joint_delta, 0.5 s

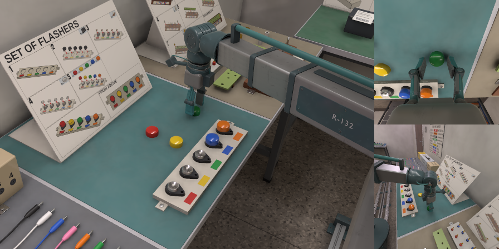R joints 23 83 100 99 0 -84 -22, 654 -252 28, 0 0 -100, 0 -100 0, 50. Torso joints 623. Camera 213 649 771, 35 -69 -63, -86 -50 6

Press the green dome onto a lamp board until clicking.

R500494500500500506500476
